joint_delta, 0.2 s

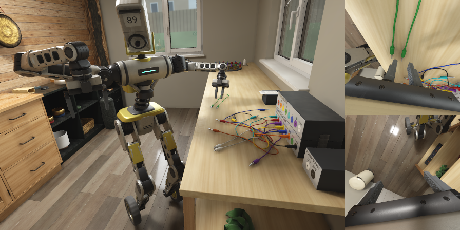R joints -6 108 26 121 -65 97 -142, 314 -344 260, 0 0 -100, 0 100 0, 110. L joints 104 144 -103 107 106 -91 -96, 99 513 72, 24 -40 -88, 86 51 1, 29. Torso joints 355. Base. Camera 1064 -433 507, -80 47 -38, 53 85 -6

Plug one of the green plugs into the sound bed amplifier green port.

R500501500500501500500500 L480495478504506538497500 B500500500
